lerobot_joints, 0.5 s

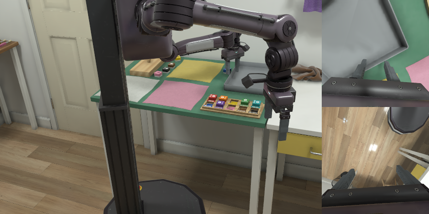R joints -10 111 -4 106 -70 16 110, 386 -478 265, 0 0 -100, 0 100 0, 110. L joints 8 8 5 89 45 -101 66, 467 352 66, 0 -1 -100, -90 -44 1, 46. Torso joints 792. Base. Camera 32 -1375 862, 3 87 -49, 99 -7 -7
{"right_j1.pos": -9.8, "right_j2.pos": 111.4, "right_j3.pos": -4.5, "right_j4.pos": 106.0, "right_j5.pos": -69.8, "right_j6.pos": 16.2, "right_j7.pos": 109.9, "right_grip.pos": 100, "left_j1.pos": 8.5, "left_j2.pos": 8.3, "left_j3.pos": 4.9, "left_j4.pos": 88.7, "left_j5.pos": 44.6, "left_j6.pos": -101.2, "left_j7.pos": 66.1, "left_grip.pos": 42, "t1.pos": 792.5, "forward.pos": 0.0, "left.pos": 0.0, "turn_left.pos": 0.0}

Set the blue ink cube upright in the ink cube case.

{"right_j1.pos": -9.7, "right_j2.pos": 111.3, "right_j3.pos": -4.5, "right_j4.pos": 106.0, "right_j5.pos": -69.8, "right_j6.pos": 16.2, "right_j7.pos": 109.9, "right_grip.pos": 100, "left_j1.pos": 14.5, "left_j2.pos": 11.2, "left_j3.pos": 15.9, "left_j4.pos": 79.1, "left_j5.pos": 48.0, "left_j6.pos": -99.0, "left_j7.pos": 69.7, "left_grip.pos": 42, "t1.pos": 792.4, "forward.pos": -0.1, "left.pos": 0.0, "turn_left.pos": 0.0}
